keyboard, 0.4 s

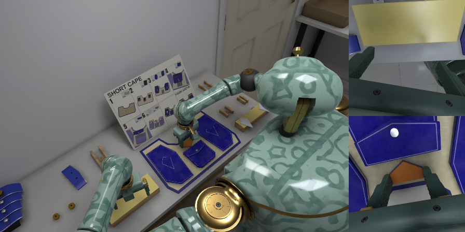R -12 927 679, 0 100 0, -77 0 -63, 55. L -217 832 367, 1 100 -1, 92 0 39, 110. Base. Camera 1746, -6 74 67, 100 8 0

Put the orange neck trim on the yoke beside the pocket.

R> f1 z29
